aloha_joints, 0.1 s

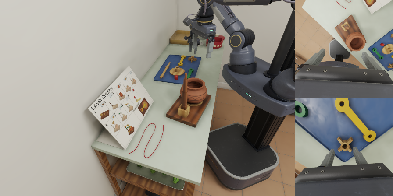R joints 74 34 -16 86 12 42 -106, 101 -676 97, 1 0 -100, 20 -98 0, 55. L joints -41 37 0 67 -15 90 43, 443 -44 430, 0 0 -100, 0 -100 0, 110. Torso joints 564. Base. Camera 889 613 781, -19 -76 -63, -95 31 -9
[-0.717, 0.641, -0.007, 1.170, -0.258, 1.565, 0.743, 1.00, 1.292, 0.596, -0.288, 1.500, 0.218, 0.725, -1.848, 0.50, 0.564, 0.000, 0.000, 0.000]

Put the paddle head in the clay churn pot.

[-0.717, 0.641, -0.007, 1.170, -0.258, 1.565, 0.743, 1.00, 1.300, 0.613, -0.291, 1.473, 0.222, 0.728, -1.840, 0.50, 0.564, 0.000, 0.000, 0.000]
